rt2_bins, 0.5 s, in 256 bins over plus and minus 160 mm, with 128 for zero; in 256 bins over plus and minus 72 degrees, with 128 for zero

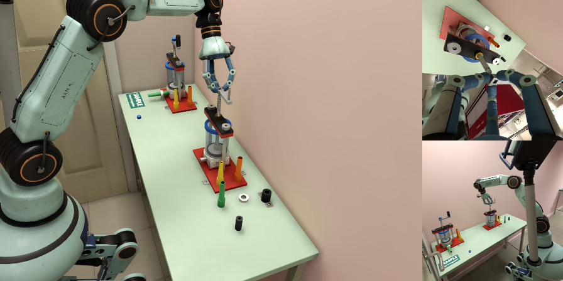R 503 84 302, -1 -50 -87, 0 -87 50, 16, tips 0 -14 144, 15 8 145, -16 8 145. Base. Camera 158 -691 741, 31 73 -60, 93 -36 3

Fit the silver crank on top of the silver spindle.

0 128 128 122 126 128 128 252 128 127 129 128 128 128 129 128 128 128 128 128
